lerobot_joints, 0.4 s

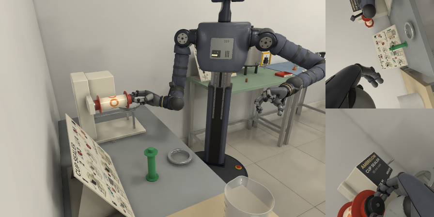R joints 8 6 -14 97 -89 -97 160, 488 -388 240, 68 -73 0, -73 -67 14, 28, tips 14 24 124, 24 68 125, 6 68 125, -10 43 56, -22 41 51. L joints -10 66 -13 126 69 -8 -84, 498 240 246, 94 -3 -35, -2 99 -12, 58, tips 15 -10 124, 24 -83 125, 7 -83 125, -10 -40 66, -21 -39 59. Torso joints 746. Base. Camera 1432 78 634, -87 -29 -40, -30 95 -2
{"right_j1.pos": 7.6, "right_j2.pos": 5.7, "right_j3.pos": -14.0, "right_j4.pos": 96.6, "right_j5.pos": -89.2, "right_j6.pos": -97.5, "right_j7.pos": 160.3, "right_grip.pos": 29, "right_thumb_x.pos": 14.3, "right_thumb_y.pos": 24.5, "right_thumb_z.pos": 124.2, "right_index_x.pos": 23.6, "right_index_y.pos": 67.8, "right_index_z.pos": 125.3, "right_middle_x.pos": 5.7, "right_middle_y.pos": 67.6, "right_middle_z.pos": 124.8, "right_ring_x.pos": -10.1, "right_ring_y.pos": 43.4, "right_ring_z.pos": 55.7, "right_little_x.pos": -21.8, "right_little_y.pos": 41.5, "right_little_z.pos": 51.2, "left_j1.pos": -10.3, "left_j2.pos": 66.3, "left_j3.pos": -12.6, "left_j4.pos": 125.9, "left_j5.pos": 69.5, "left_j6.pos": -8.3, "left_j7.pos": -83.8, "left_grip.pos": 61, "left_thumb_x.pos": 14.7, "left_thumb_y.pos": -9.7, "left_thumb_z.pos": 124.5, "left_index_x.pos": 24.0, "left_index_y.pos": -83.0, "left_index_z.pos": 125.1, "left_middle_x.pos": 6.6, "left_middle_y.pos": -83.2, "left_middle_z.pos": 125.1, "left_ring_x.pos": -9.9, "left_ring_y.pos": -40.2, "left_ring_z.pos": 65.6, "left_little_x.pos": -21.0, "left_little_y.pos": -39.1, "left_little_z.pos": 59.5, "t1.pos": 745.6, "forward.pos": 0.0, "left.pos": 0.0, "turn_left.pos": 0.0}

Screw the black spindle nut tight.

{"right_j1.pos": 9.0, "right_j2.pos": 2.1, "right_j3.pos": -10.8, "right_j4.pos": 99.8, "right_j5.pos": -82.9, "right_j6.pos": -97.2, "right_j7.pos": 169.4, "right_grip.pos": 35, "right_thumb_x.pos": 14.3, "right_thumb_y.pos": 21.2, "right_thumb_z.pos": 124.1, "right_index_x.pos": 23.8, "right_index_y.pos": 71.2, "right_index_z.pos": 125.2, "right_middle_x.pos": 5.7, "right_middle_y.pos": 70.8, "right_middle_z.pos": 124.6, "right_ring_x.pos": -10.4, "right_ring_y.pos": 42.9, "right_ring_z.pos": 55.8, "right_little_x.pos": -21.3, "right_little_y.pos": 41.0, "right_little_z.pos": 51.6, "left_j1.pos": -10.1, "left_j2.pos": 66.2, "left_j3.pos": -12.7, "left_j4.pos": 125.9, "left_j5.pos": 69.5, "left_j6.pos": -8.4, "left_j7.pos": -83.8, "left_grip.pos": 61, "left_thumb_x.pos": 14.7, "left_thumb_y.pos": -9.8, "left_thumb_z.pos": 124.5, "left_index_x.pos": 24.0, "left_index_y.pos": -83.0, "left_index_z.pos": 125.1, "left_middle_x.pos": 6.6, "left_middle_y.pos": -83.4, "left_middle_z.pos": 125.1, "left_ring_x.pos": -9.9, "left_ring_y.pos": -40.1, "left_ring_z.pos": 65.3, "left_little_x.pos": -21.6, "left_little_y.pos": -39.1, "left_little_z.pos": 59.6, "t1.pos": 745.5, "forward.pos": -0.1, "left.pos": -0.1, "turn_left.pos": 0.0}
